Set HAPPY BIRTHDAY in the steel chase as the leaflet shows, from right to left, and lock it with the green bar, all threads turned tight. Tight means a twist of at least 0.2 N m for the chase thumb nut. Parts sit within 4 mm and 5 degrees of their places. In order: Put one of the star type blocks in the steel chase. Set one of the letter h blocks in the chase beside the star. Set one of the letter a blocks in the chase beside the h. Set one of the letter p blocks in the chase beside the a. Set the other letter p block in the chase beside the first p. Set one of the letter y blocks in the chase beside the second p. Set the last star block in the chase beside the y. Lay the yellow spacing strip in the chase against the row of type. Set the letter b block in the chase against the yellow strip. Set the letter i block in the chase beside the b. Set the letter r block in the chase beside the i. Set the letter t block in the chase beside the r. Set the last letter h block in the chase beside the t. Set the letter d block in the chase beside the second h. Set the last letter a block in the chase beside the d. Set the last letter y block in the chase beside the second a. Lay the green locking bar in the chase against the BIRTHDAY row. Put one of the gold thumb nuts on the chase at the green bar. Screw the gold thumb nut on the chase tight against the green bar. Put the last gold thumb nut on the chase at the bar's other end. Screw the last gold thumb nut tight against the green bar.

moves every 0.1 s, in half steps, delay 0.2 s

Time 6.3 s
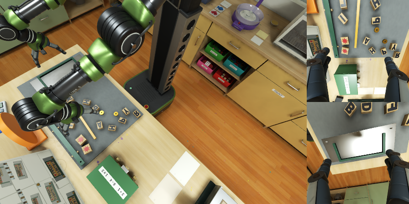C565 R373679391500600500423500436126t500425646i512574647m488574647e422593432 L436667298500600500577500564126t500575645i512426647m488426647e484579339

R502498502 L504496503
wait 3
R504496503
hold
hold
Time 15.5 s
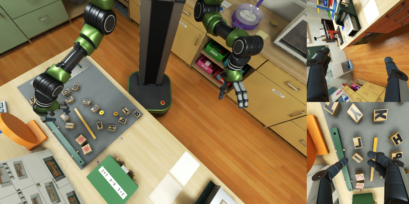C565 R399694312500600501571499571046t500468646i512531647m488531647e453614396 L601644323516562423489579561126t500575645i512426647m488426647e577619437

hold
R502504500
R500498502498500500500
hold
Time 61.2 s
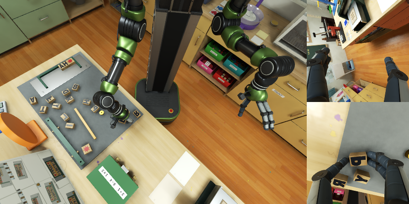C565 R475713315500600500405500532044t500469645i512530647m488530646e487619394 L622645301516562423489579561126t500575645i512426647m488426647e598619415

Rt500501500i500498499m500499500
Rt500505498i500496498m500497499
Rt500509497i500493497m500494498
Rt500512497i500491498m500492498
R500494500t500510497
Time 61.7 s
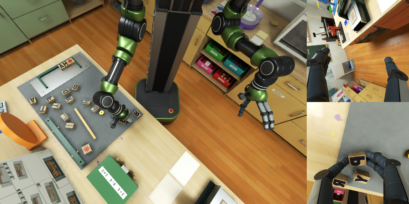C565 R475712315500600500405500532037t500472646i512526647m488527647e487619394 L622645301516562423489579561126t500575645i512426647m488426647e598619415

R500484500
R500472502
R500462502m500492498
R495458507500496500500
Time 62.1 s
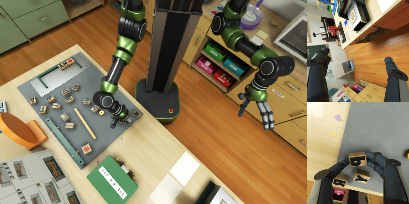C565 R475712315500600500405500532035t500474645i512526647m488526646e487619394 L622645301516562423489579561126t500575645i512426647m488426647e598619415

R484458514500488500500
R462466531498472500500
R436476548498454502500
R414486565495438505500
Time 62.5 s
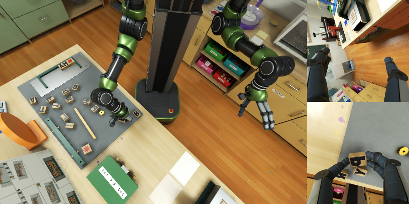C565 R474705316500600500405500530035t500474645i512526647m488526646e488619397 L622645301516562423489579561126t500575645i512426647m488426647e598619415

R397492578493424509500
R388494585491418511500
R384494589492414515500
R382496590496414519500
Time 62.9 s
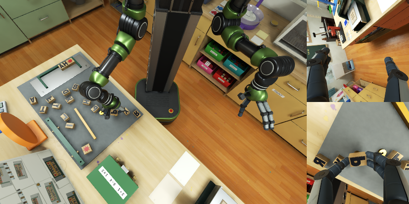C565 R461702326498600496400498498035t500474645i512526647m488526646e487620397 L622645301516562423489579561126t500575645i512426647m488426647e598619415

R385498591503414520500
R382498590508414519500
R382498590514414514500
R380498588517414510500
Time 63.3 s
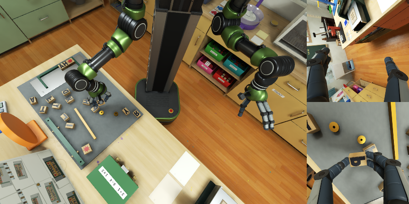C565 R441701340492599489415488449035t500474645i512526647m488526646e486620398 L622644301516562423489579561126t500575645i512426647m488426647e598619415

R380500588521414503500
R380500588520414499500
R380502590519412494500
R380502590515412492500
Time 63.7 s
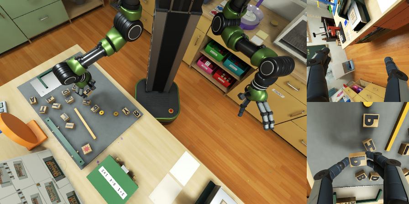C565 R420701355492599492451489413035t500474645i512526647m488526646e481619395 L622645301516562423489579561126t500575645i512426647m488426647e598619415

R380500590511412493500
R380500590508412497500
R381498592504412501500
R384498589502414502500
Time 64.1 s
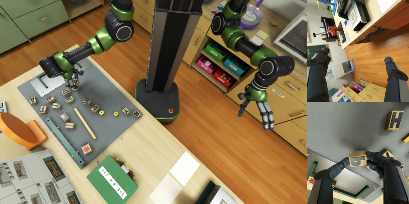C565 R400702370499600498500498400035t500474645i512526647m488526646e472617392 L622644301516562423489579561126t500575645i512426647m488426647e598619415

R390498585502418504500
R404498573502428504500
R421500560502442504500
R445500541501460504500
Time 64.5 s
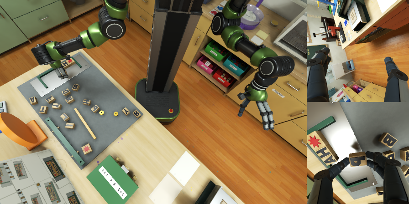C565 R379702385502600499549498413035t500474645i512526647m488526646e464616394 L622644301516562423489579561126t500575645i512426647m488426647e598619415

R471500522501478504500
hold
hold
hold
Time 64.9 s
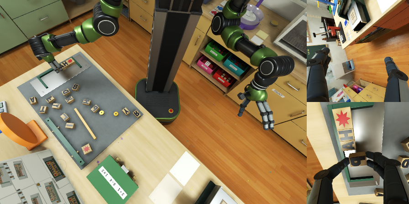C565 R368703393501600500571499429035t500474645i512526647m488526646e459614396 L621644301516562423489579561126t500575645i512426647m488426647e598619415

hold
hold
R500506502498504498500
R502514502496508499500
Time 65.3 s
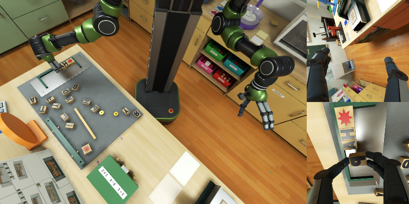C565 R368702393500600500571500430035t500474645i512526647m488526646e459614396 L622644301516562423489579561126t500575645i512426647m488426647e598619415

R502522502496508499500
R502528502
R502528502
R500524502
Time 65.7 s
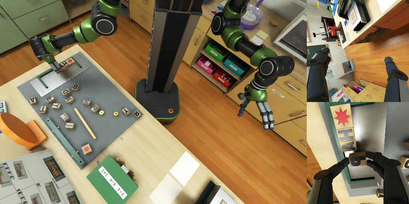C565 R368705393501600499569498428035t500474645i512526647m488526646e458614396 L622644301516562423489579561126t500575645i512426647m488426647e598619415

R502518502
R502514502
R502510502
R502506504
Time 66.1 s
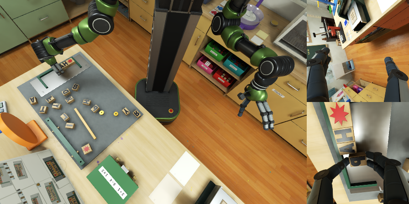C565 R368710393501600498569498427035t500474645i512526647m488526646e455612395 L622644301516562423489579561126t500575645i512426647m488426647e598619415

R505506505
R505504505
hold
hold
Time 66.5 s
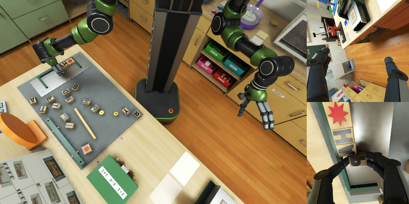C565 R368711394501600498569498427035t500474645i512526647m488526646e454612395 L622644301516562423489579561126t500575645i512426647m488426647e598619415

R502498502
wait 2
R502498502t500504499i500495499m500496499
Rt500501500i500499500m500499500
Rt500499500i500502500m500502500
Rt500498500i500503500m500503500
Rt500497500i500503500m500504500
hold
Ri500503500m500501500
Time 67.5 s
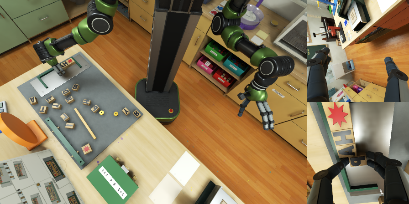C565 R369712394501600498569498427040t500471645i512528647m488529646e454612395 L622644301516562423489579561126t500575645i512426647m488426647e598619415

Rt500499500
R502496502504498503500t500499501
R502494500511494511500t500499501
R500492502516494516500t500499500
R497492506516494516500t500499500
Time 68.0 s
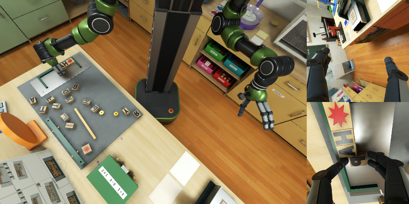C565 R369712394500600500569500428045t500469645i512531647m488531646e454612395 L622644301516562423489579561126t500575645i512426647m488426647e598619415

R491494511514496514500
R488496514
R486498516
R486498518
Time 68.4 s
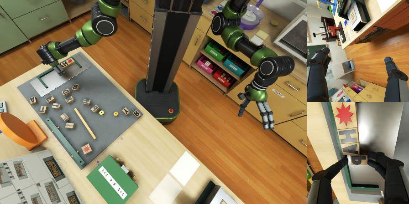C565 R367711395491599509571513431046t500468646i512531647m488531646e458614394 L622644301516562423489579561126t500575645i512426647m488426647e598619415

R488498516
R491498511
R495498509
hold
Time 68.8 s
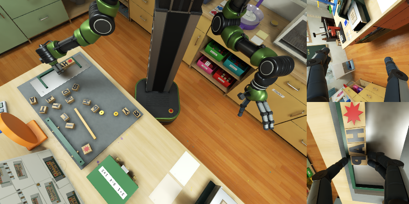C565 R365711397490599509571514431046t500468646i512531647m488531646e456613395 L621644301516562423489579561126t500575645i512426647m488426647e598619415

hold
Rm500499500
Ri500499499
Ri500498499
R504496499
R507492495
